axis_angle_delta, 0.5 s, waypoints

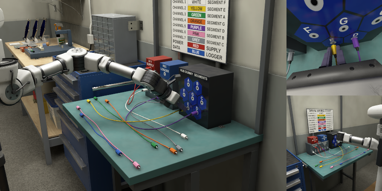R 951 86 60, 68 23 -69, 32 -95 0, 14. Base. Camera 569 -1188 563, 15 94 -32, 98 -17 -4

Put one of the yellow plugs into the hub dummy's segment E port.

position: 1.4 0.5 0.0; rotation: 0.58 -0.81 -0.05 0.1; gripper: 0.0
base: 0.0 0.0 0.0
